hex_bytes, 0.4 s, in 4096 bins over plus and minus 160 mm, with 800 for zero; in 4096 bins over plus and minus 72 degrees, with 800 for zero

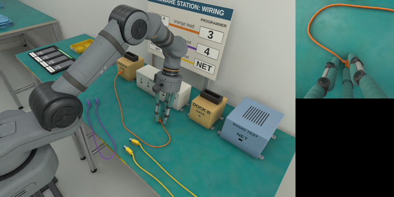R 58 590 578, -14 95 -28, -98 -17 -10, 23. Base. Camera 611, 0 64 77, 100 0 0

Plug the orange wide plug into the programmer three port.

82E87E85096D728835FF4800800800
